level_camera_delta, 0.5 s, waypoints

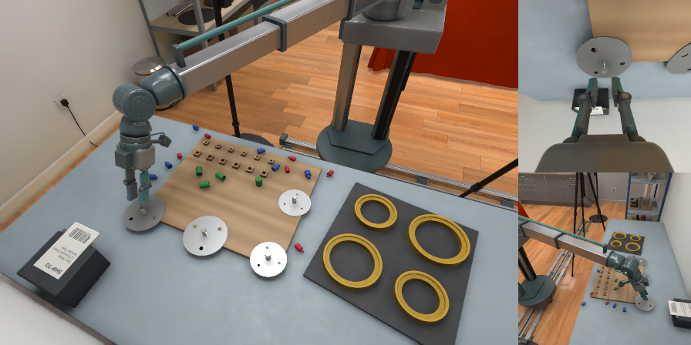R -335 558 432, -19 89 -42, 91 0 -42, 24. Base. Camera 633, -5 75 66, 100 7 0

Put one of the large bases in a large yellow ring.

R498539496499500500500 B500500500
